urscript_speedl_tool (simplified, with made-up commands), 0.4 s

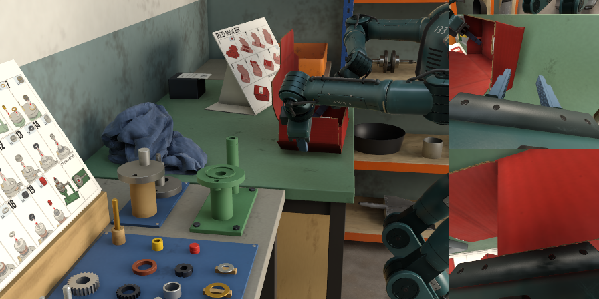R 264 500 1631, -56 81 15, -27 0 -96, 2. L 182 437 1272, 19 73 66, -19 68 -71, 50. Base. Camera 523, -1 34 94, 100 3 0

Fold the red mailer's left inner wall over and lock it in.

right: speedl(in_tool([0.000, 0.000, 0.000, 0.00, 0.00, 0.00]), a=5)
right: rq_move(254)
left: speedl(in_tool([0.003, -0.030, 0.023, 0.00, 0.00, 0.00]), a=5)
left: rq_move(138)
set_base([0.000, 0.000, 0.000])
